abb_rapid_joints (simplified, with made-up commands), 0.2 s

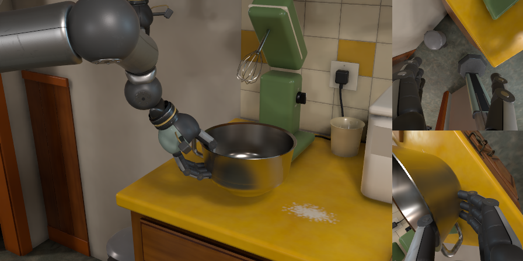R joints 101 27 -114 111 -61 -31 -14, 598 -88 121, 56 5 -82, -82 -8 -57, 1, tips 0 -8 144, 23 8 146, 0 11 146, -23 7 146. L joints -36 137 41 108 -72 32 -126, 503 311 286, 0 0 -100, 0 -100 0, 126, tips 0 76 145, 23 -74 147, 0 -74 147, -23 -74 147. Torso joints 842. Camera 384 -1066 618, 18 91 -38, 98 -20 -3
T_ROB_R: MoveAbsJ [101.4,26.7,-114.3,111.5,-60.5,-31.2,-14.2], v10, fine, tool0;
T_ROB_R: g_MoveTo 1.0;
T_ROB_R: Set_thumb [0.0,-7.9,143.9];
T_ROB_R: Set_index [23.0,8.3,145.7];
T_ROB_R: Set_middle [0.0,10.8,145.8];
T_ROB_R: Set_ring [-23.0,6.8,146.4];
T_ROB_L: MoveAbsJ [-36.4,136.9,41.4,108.1,-72.0,32.1,-126.1], v10, fine, tool0;
T_ROB_L: g_MoveTo 126.1;
T_ROB_L: Set_thumb [0.0,75.7,144.9];
T_ROB_L: Set_index [23.0,-74.1,146.5];
T_ROB_L: Set_middle [0.0,-74.1,146.5];
T_ROB_L: Set_ring [-23.0,-74.1,146.5];
Set_torso [841.7];

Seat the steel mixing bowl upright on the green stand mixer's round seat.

T_ROB_R: MoveAbsJ [102.2,27.0,-113.8,112.4,-61.3,-31.6,-13.5], v60, fine, tool0;
T_ROB_R: g_MoveTo 0.0;
T_ROB_R: Set_thumb [0.0,15.3,129.5];
T_ROB_R: Set_index [23.0,-4.6,139.8];
T_ROB_R: Set_middle [0.0,-1.1,140.9];
T_ROB_R: Set_ring [-23.0,-8.4,139.2];
T_ROB_L: MoveAbsJ [-36.5,136.9,41.4,108.1,-71.9,32.1,-126.2], v10, fine, tool0;
